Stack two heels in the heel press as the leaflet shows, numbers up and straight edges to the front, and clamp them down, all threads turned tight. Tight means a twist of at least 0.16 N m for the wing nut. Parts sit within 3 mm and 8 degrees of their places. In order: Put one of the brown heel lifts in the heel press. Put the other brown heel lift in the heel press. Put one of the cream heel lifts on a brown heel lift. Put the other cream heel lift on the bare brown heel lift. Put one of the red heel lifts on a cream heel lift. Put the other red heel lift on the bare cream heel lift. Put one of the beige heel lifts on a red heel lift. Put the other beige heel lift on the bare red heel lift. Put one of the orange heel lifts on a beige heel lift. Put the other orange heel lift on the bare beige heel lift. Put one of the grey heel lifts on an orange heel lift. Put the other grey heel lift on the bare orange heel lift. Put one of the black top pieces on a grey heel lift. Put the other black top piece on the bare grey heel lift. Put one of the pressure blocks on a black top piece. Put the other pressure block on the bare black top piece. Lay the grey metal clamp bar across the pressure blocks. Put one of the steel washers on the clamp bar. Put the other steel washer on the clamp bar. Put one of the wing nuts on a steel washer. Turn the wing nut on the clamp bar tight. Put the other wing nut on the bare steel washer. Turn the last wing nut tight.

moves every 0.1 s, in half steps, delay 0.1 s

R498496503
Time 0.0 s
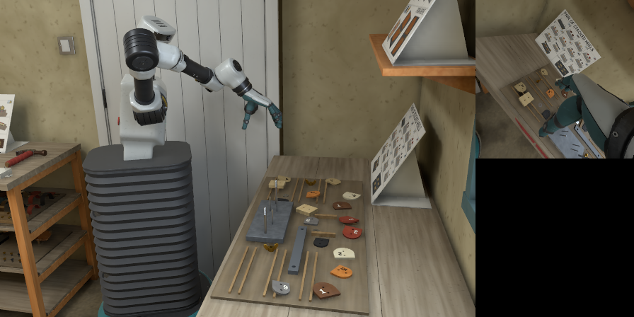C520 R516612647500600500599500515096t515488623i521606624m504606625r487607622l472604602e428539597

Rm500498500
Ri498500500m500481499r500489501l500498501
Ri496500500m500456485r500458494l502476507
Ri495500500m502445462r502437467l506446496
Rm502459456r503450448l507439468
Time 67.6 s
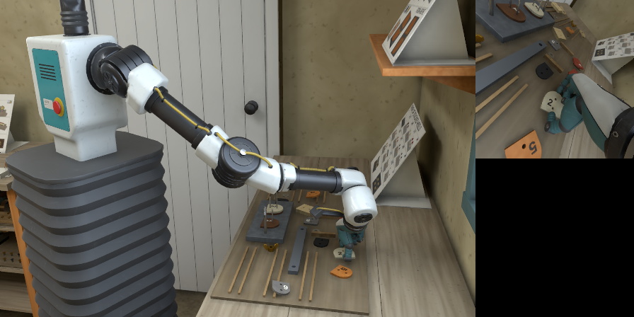C520 R567676533500600500506500600029t516517607i516577608m506544570r490540562l479539556e495596505

Rm500500497r500500497l500501498
R496492499
R497488500m500500497r500501498l500501498
R496482502
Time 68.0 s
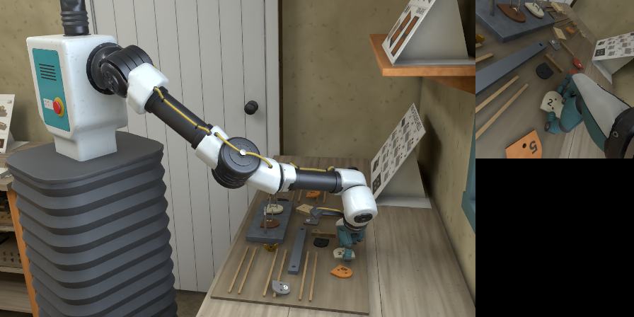C520 R567675533500600500506500600029t516517607i516578608m506544566r491540559l479540554e495596505

R496478502m500501497r499501498l500501498
R496470499
R497458500
R497452500r500501499l500501499
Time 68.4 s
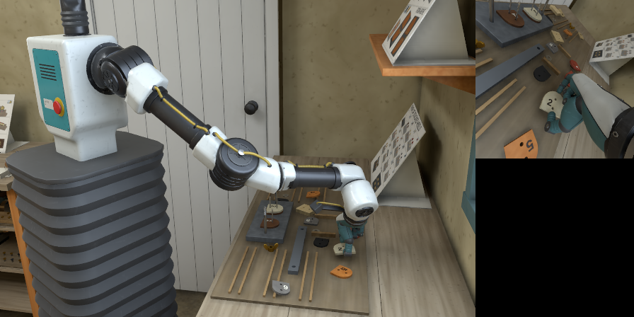C520 R567671533500600500506500600029t516517607i516578608m506545563r490541557l479541552e494595501

R497452500
R496468502
R496486502r500502499
hold
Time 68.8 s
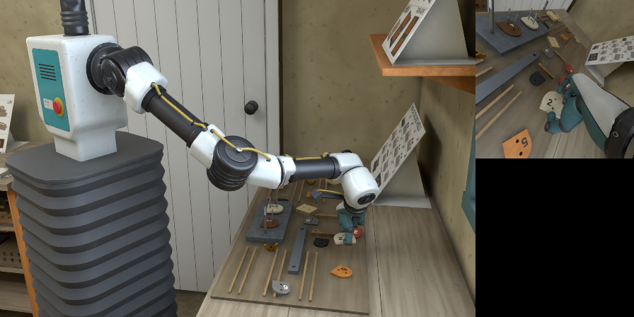C520 R567664533500600500506500600029t516517607i516578608m506545563r490542556l478542551e493592494

hold
B499499505
B494498519
B489495537
B484493551
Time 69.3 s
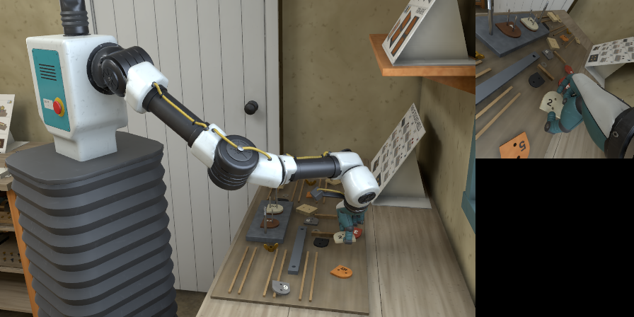C520 R567664536500600500504500600029t516517607i516578608m506545563r490543555l478542551e494592495

B484492553
B486494546
B491496530
hold
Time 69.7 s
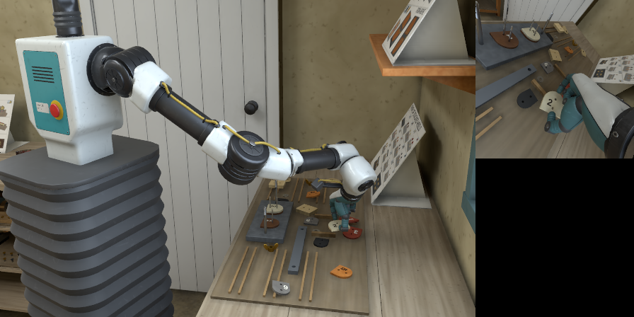C520 R566664553500600500489500599029t516517607i516578608m506545563r490543555l478542551e500592503

hold
hold
hold
hold
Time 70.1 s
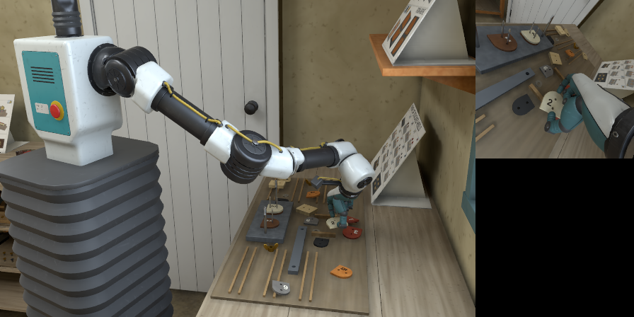C520 R566664557500600500487500599029t516517607i516578608m506545563r490543555l478542551e501592504

hold
hold
hold
hold
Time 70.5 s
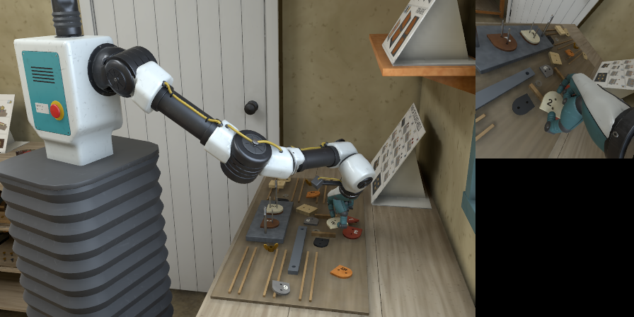C520 R566664556500600500487500599029t516517607i516578608m506545563r490543555l478542551e501592504

R490478503500508500500
R482462505500520500500
R471456507498534499500
R460462509500544500500
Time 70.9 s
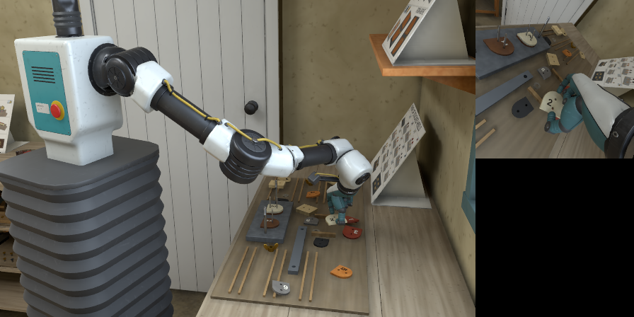C520 R564660557500600500494500600029t516517607i516578608m506545563r490543555l478542551e500589498

R455470512500546500500
R461480514502540501500
R464486516502538501500
R466488513502538501500
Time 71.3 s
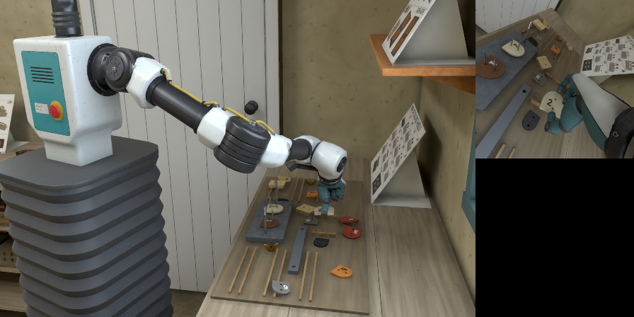C520 R557654559500600499524501597029t516517607i516577607m506545563r490543555l478542551e499577483

R464488514500538500500
R464490514500540500500
R462492512502542501500
R462492512501544498500
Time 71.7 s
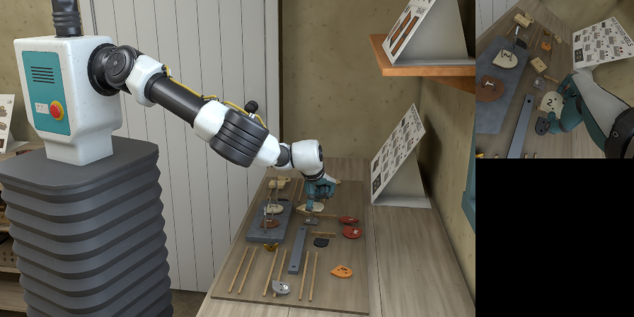C520 R549653561500600499549501587029t516517607i516577607m506545563r490543555l478542551e497573478

R458494515501548498500
R451496517500558500500
R446496518500566500500
R443498521500566500500
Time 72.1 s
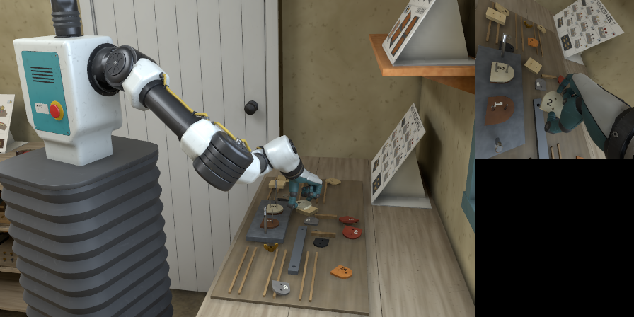C520 R541652564500600500577500564029t516517607i516577607m506545563r490543555l478542551e487588477

R443500521498566499500
R443502521498566499500
R442504520499566502500
R446508518499562502500
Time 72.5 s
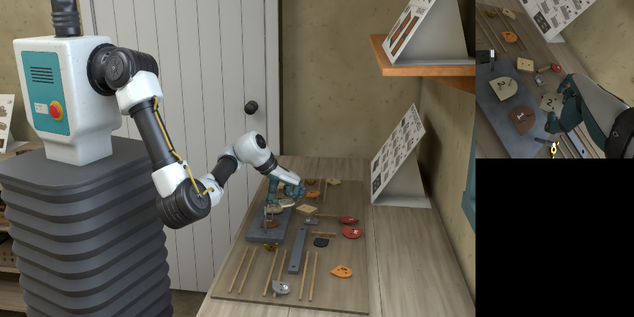C520 R527652568501600501599499514029t516517607i516577607m506545563r490543555l478542551e457621501

R453508518497554500500
R466512513497538500500
R480514508497522500500
R490512503500510500500
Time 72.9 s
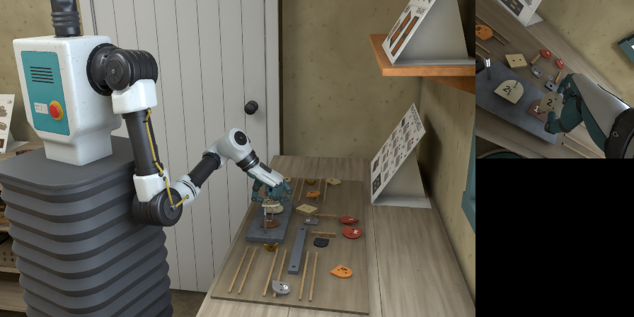C520 R519654571500600501598500481029t516517607i516577607m506545563r490543555l478542551e445626515

R496504502500504500500
hold
hold
hold
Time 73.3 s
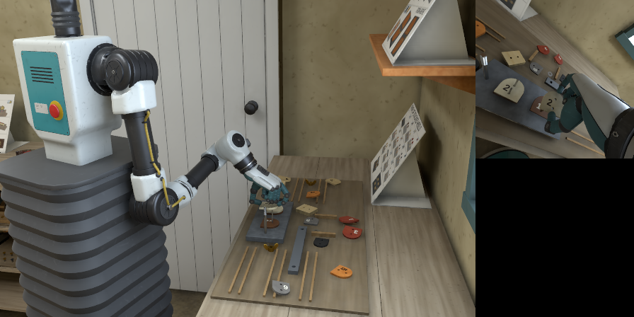C520 R518656571500600500597500476029t516517607i516577607m506545563r490543555l478542551e443627518

hold
R499498502
R499500502
hold
R499498502
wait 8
R500498503
R500502503
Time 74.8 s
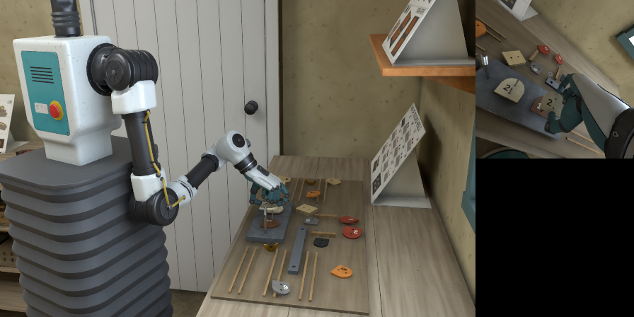C520 R518656572500600500597500476029t516517607i516577607m506545563r490543555l478542551e443627518

R500506503
R499508502t499505498i501495499
R497508500
R497508500
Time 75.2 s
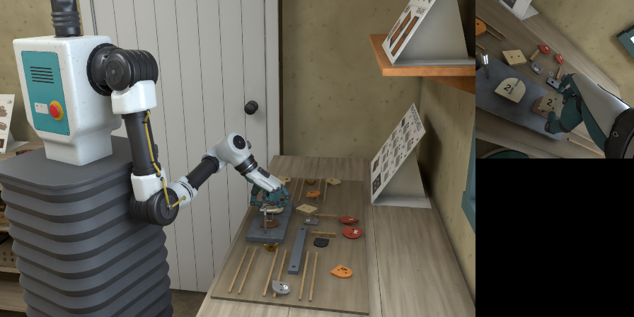C520 R518658572500600500597500476029t516518607i516578608m506545563r490543555l478542551e443627518

R499508502
R499514502
R499522502
R499526502
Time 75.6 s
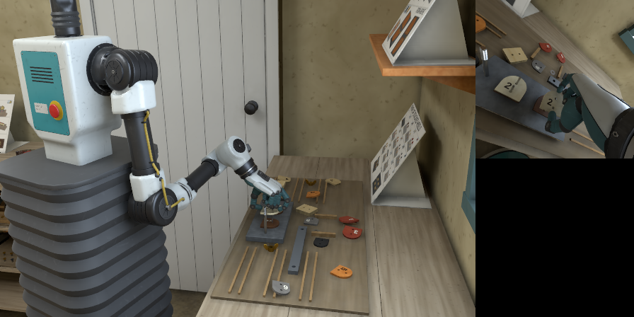C520 R518661572500600500597500476029t515518607i517579608m506545563r490543555l478542551e443627517

R499524502
R499522502
R499522502
R499516502
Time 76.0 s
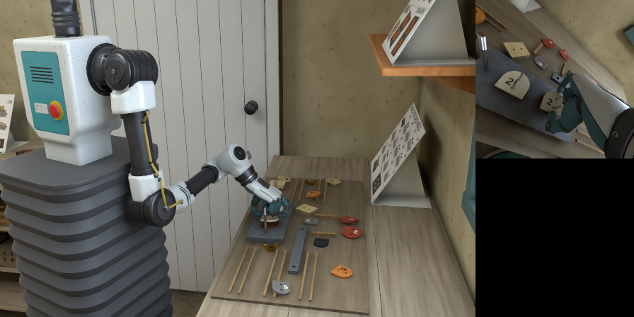C520 R518666572500600500597500476029t515518607i517579608m506545563r490543555l478542551e442627517

R499508502
hold
hold
hold
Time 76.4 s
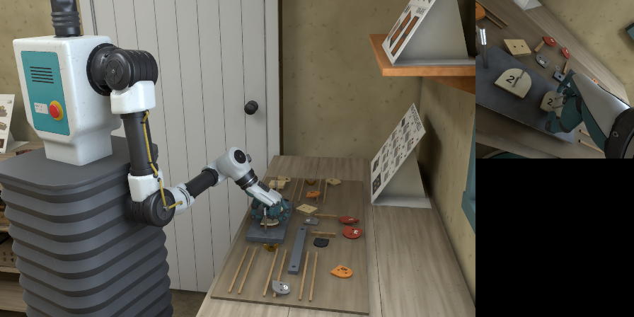C520 R518669572500600500597500476029t515518607i517579608m506545563r490543555l478542551e441627517

Rt500502500i500497500
Rt500499500i500499500
Rt500498500i500502503
Rt500498501i500503504
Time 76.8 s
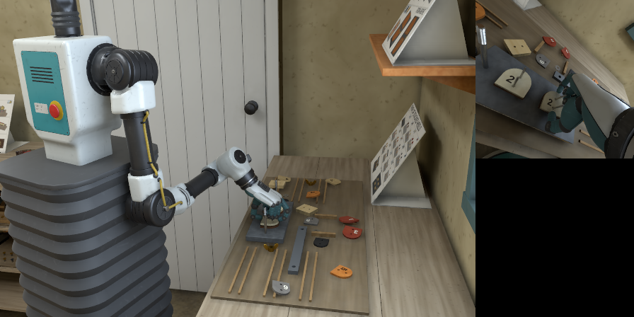C520 R518669572500600500597500476029t515517607i516578608m506545563r490543555l478542551e441627517

Rt500497502i500501501m500499503r500499502l500499501
Ri499499499m500500506r500496504l501497503
Rm500500506r500499505l501498505
R499494502m500500506r500499503
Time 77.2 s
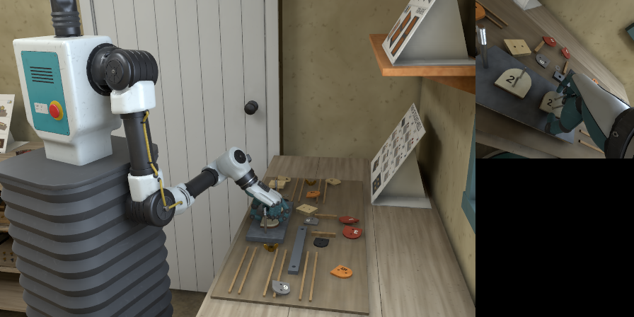C520 R518669572500600500597500476033t515514609i516579610m506544568r490541559l479539554e441627517

R499488502m500499505r500500506l500500502
R500482500m500499504l500500502
R498472499r500500504
R497456500l500500502
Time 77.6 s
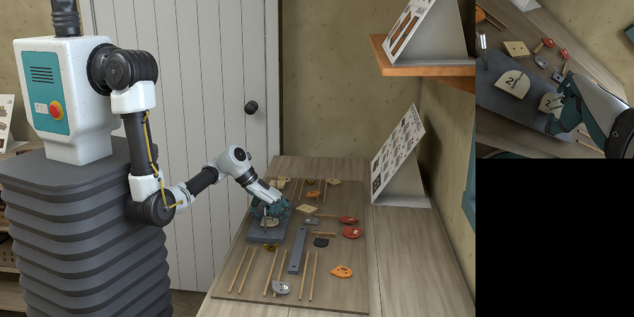C520 R518666572500600500597500476032t515514609i515579610m506543573r490540564l479539557e442627517

R503448502500498500500r500500501l500500502
R515452506499494502500
R539460510498486503500l501500502
R568468514497474505500
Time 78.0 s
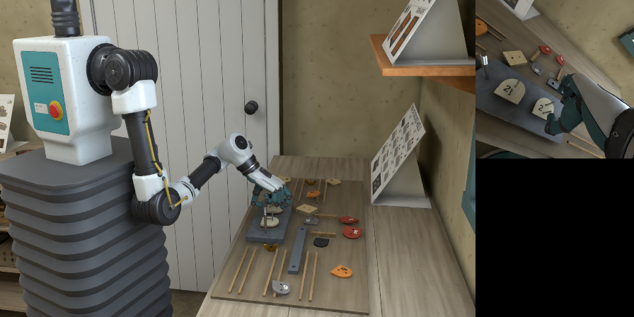C520 R521657572499600500598501479032t515514609i515579610m506543574r490541566l478539559e445627517

R598476517497462505500
R617484521495456507500
R626490525493452507500
R628496526493450507500
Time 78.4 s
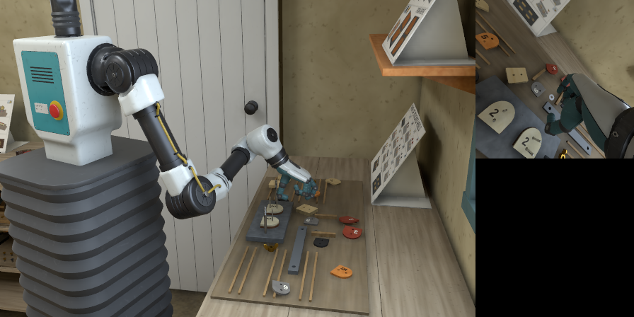C520 R542653575495600495600505507032t515514609i515579610m506543574r490541566l479539560e467621514

R626504525494450505500
R620516523495452504500
R603526521494460501500
R582534516496468499500
